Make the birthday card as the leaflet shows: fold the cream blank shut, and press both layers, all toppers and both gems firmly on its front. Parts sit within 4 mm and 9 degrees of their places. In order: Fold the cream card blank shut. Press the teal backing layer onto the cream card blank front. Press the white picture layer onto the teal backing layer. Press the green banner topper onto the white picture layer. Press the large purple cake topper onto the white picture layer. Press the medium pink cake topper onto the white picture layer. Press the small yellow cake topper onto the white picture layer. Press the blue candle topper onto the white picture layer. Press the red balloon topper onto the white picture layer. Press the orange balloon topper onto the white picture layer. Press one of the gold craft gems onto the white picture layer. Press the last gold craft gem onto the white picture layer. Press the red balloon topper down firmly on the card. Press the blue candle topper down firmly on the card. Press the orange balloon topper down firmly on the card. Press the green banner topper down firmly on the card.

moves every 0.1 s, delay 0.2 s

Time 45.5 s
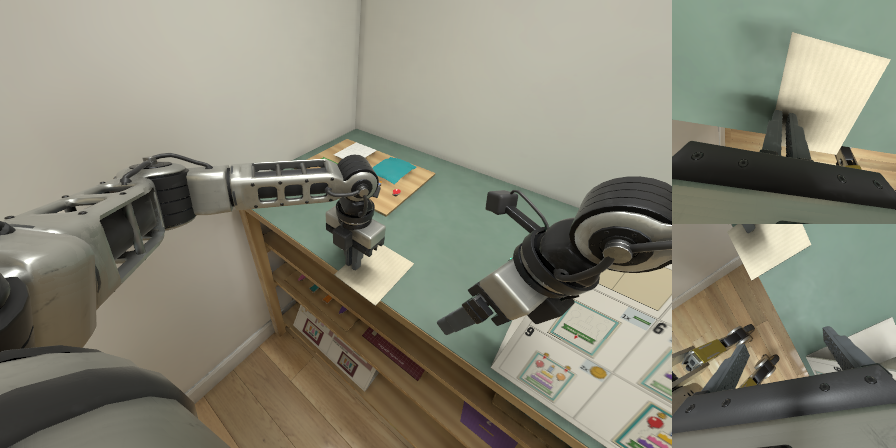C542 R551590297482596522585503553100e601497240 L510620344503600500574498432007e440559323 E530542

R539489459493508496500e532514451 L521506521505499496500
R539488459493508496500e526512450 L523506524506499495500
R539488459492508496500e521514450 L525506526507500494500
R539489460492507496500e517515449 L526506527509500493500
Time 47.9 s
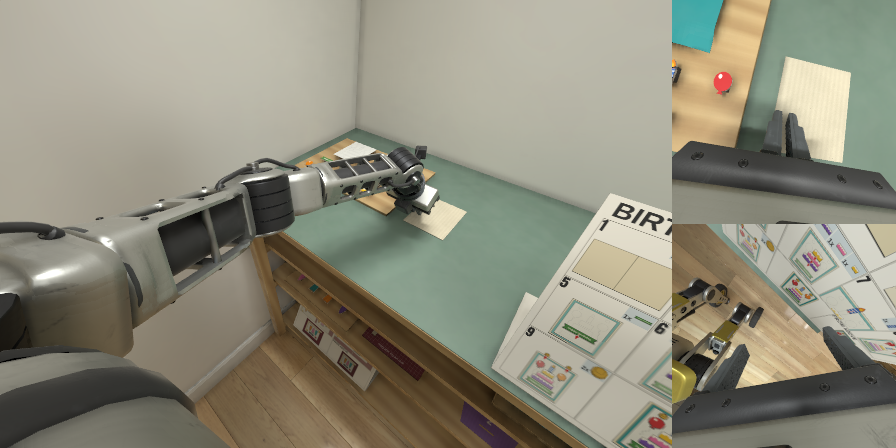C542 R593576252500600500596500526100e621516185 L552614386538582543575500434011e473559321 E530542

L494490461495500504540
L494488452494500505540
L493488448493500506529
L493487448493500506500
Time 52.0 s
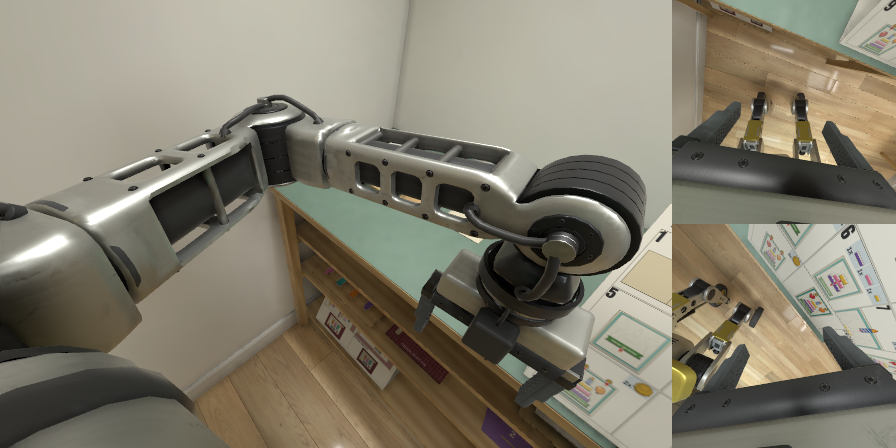C542 R593576251500600500596500527100e621516185 L538585280500600500575500434110e480540323 E530542

R500500500 B467498577
B466497580
B466497580
B466498578
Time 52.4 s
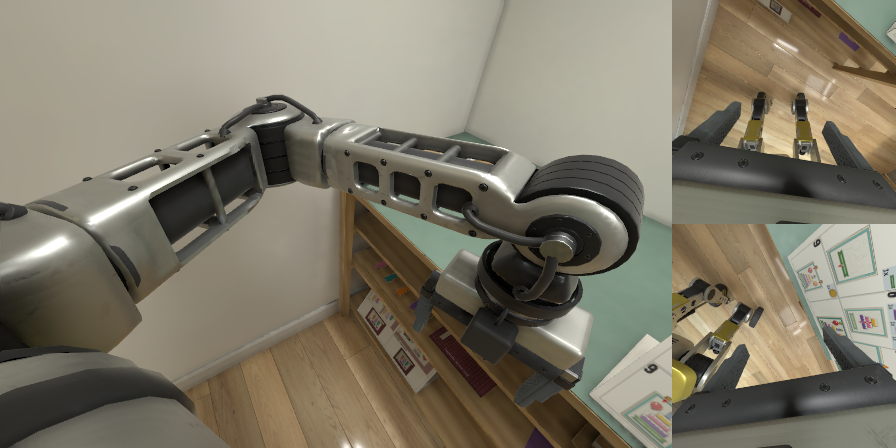C542 R593576252500600500596500526100e621516185 L538585280500600500575500434110e480540323 E530542

B468498575
B470498570
B473498564
B476499556
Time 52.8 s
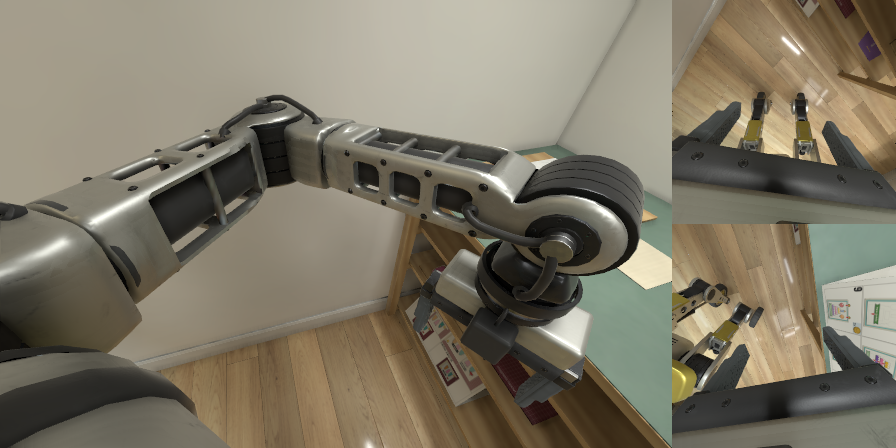C542 R593576252500600500596500526100e621516187 L538585280500600500575500433110e477540321 E530542

B480499547
B484499537
B489500526
R501500499 L501500500 B494500514
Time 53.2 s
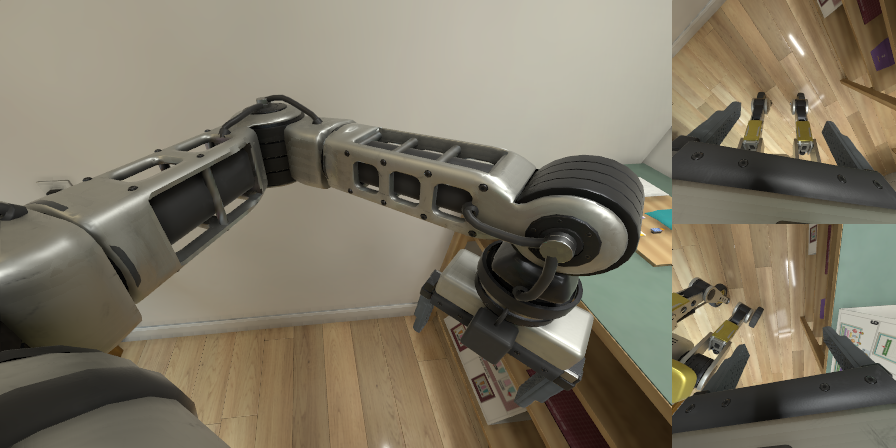C542 R593576252500600500596500526100e621516186 L538585280500600500575500433110e479540322 E530542

L501500500 B501500506
B511500508
B523501517
B536501528
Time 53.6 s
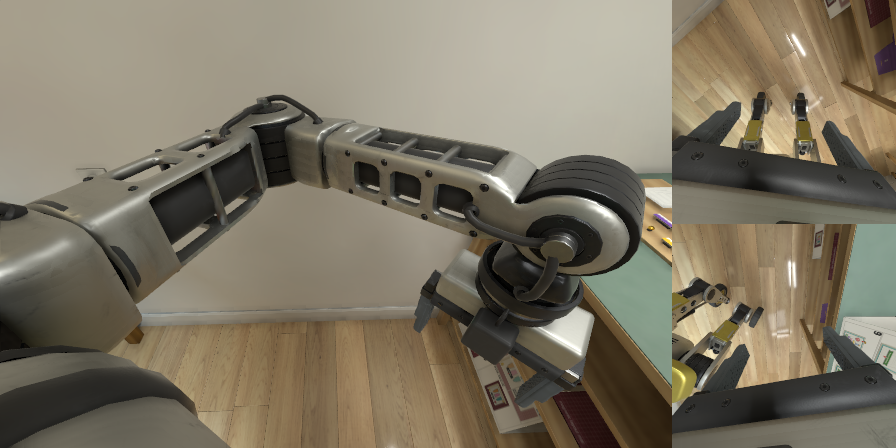C542 R593576251500600500596500526100e622517186 L538585280500600500575500433110e481540324 E530542

B547501537
L500501502 B556502543
B561503547
B564503549
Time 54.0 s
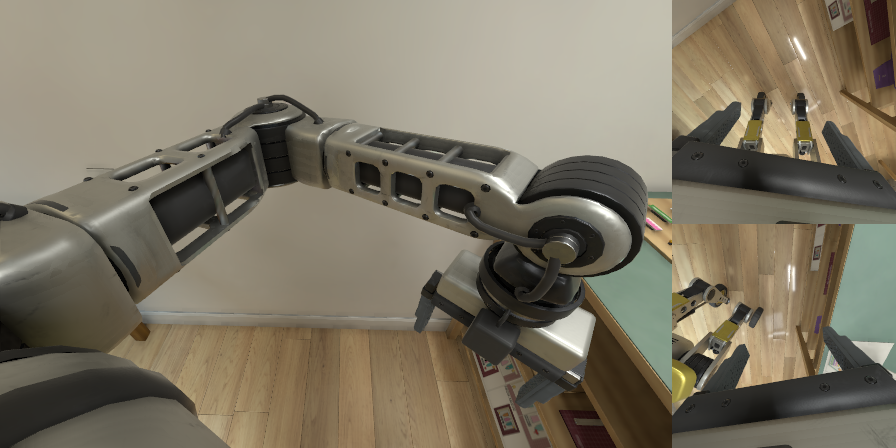C542 R593576251500600500596500526100e623517190 L538585280500600500575500434110e480540326 E530542

R499500501 B564503549
B561503547
B556502543
B547502537
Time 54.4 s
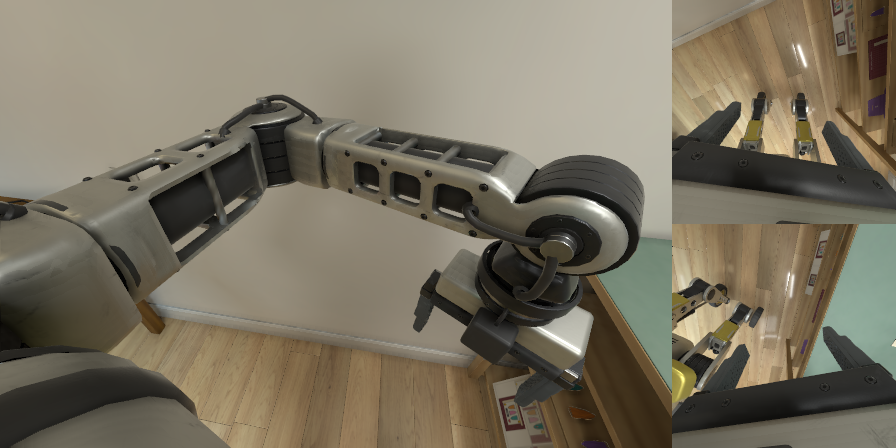C542 R593576251500600500596500527100e621516185 L538585280500600500575500434110e480540323 E530542

B537501529
B525501520
B512500510
R500500498 L500499498 B503500501
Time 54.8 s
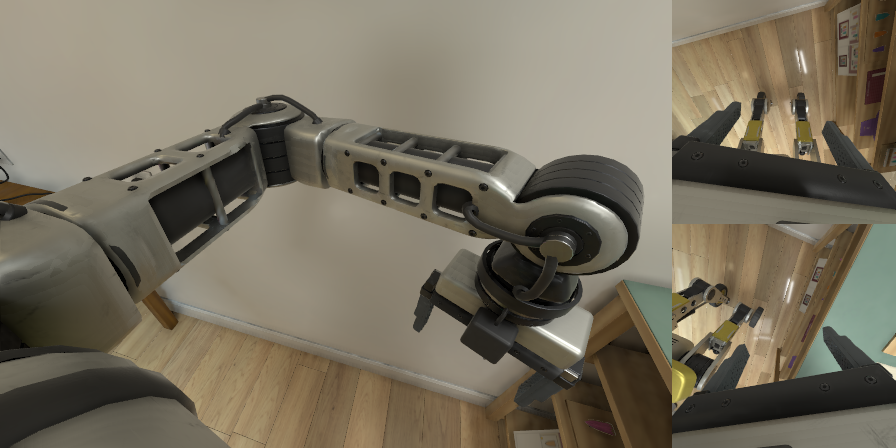C542 R593576251500600500596500526100e621516185 L538585280500600500575500434110e480540323 E530542

B500500493
B502500487
B504500482
B506500476
